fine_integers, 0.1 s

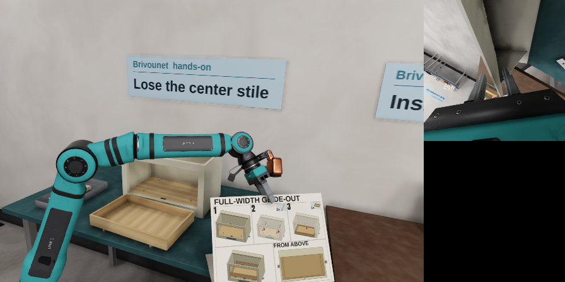R 276 -810 251, -28 -55 -78, 82 29 -50, 36. Base. Camera -608 -729 687, 96 15 -26, 16 -99 4
27649,-81040,25129,15354,24800,-10160,3570,0,0,0

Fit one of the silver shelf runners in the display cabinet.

29815,-78178,28756,14962,24903,-9893,3768,-2,21,1
